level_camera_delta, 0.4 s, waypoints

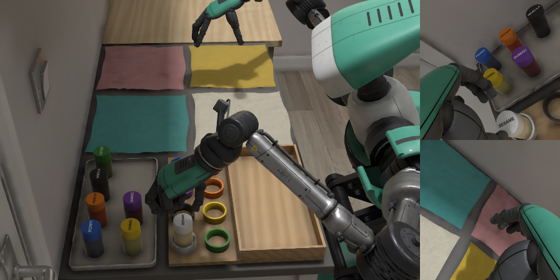R 33 701 1296, 0 100 0, -100 0 -7, 96, tips 15 -12 123, 21 106 124, 4 106 125, -13 107 122, -28 104 102. L -50 740 717, 0 100 0, 100 0 7, 48, tips 15 -15 124, 24 -78 125, 6 -78 125, -10 -40 66, -21 -39 60. Base. Camera 863, 1 63 78, 100 -1 0

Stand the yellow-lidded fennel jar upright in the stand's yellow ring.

R500500500 L417495494500500500501t500500500i500501500m500501500r500500500l500500499 B500500500
